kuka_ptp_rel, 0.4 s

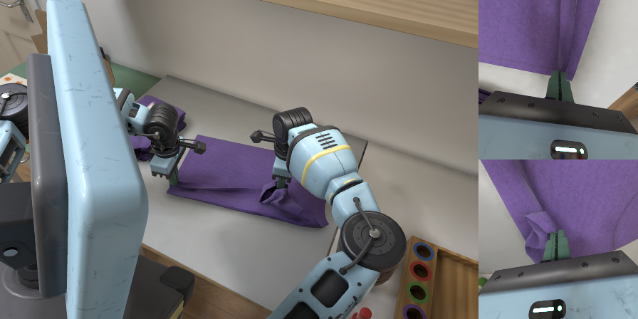R joints 131 32 -98 78 100 -89 -52, 601 -202 53, 0 0 -100, 99 13 0, 2. L joints 134 24 -102 97 -78 82 -12, 507 79 34, 0 0 -100, -99 -12 0, 2. Torso joints 367. Base. Camera 55 -296 743, 62 25 -74, 39 -92 2

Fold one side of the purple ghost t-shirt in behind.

R: PTP_REL {A1 -0.36, A2 -0.25, A3 -0.01, A4 -0.58, A5 -0.21, A6 0.20, A7 -0.33}
R: GRIP(0.0)
L: PTP_REL {A1 -0.10, A2 -0.01, A3 -0.03, A4 -0.17, A5 -0.07, A6 -0.03, A7 -0.16}
L: GRIP(0.0)
